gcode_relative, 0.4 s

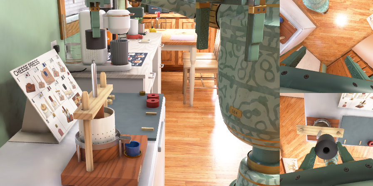R 534 -174 1242, 0 0 -100, -21 -98 0, 57. L 451 325 1269, 0 0 -100, -9 100 0, 110. Base. Camera 809 797 1375, -37 -88 -31, -92 39 -1

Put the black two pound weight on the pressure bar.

T1 G91 G1 X14.8 Y25.0 Z-12.0 A0.0 B-0.1 C1.4 S46.6
T2 G91 G1 X0.3 Y0.3 Z-0.2
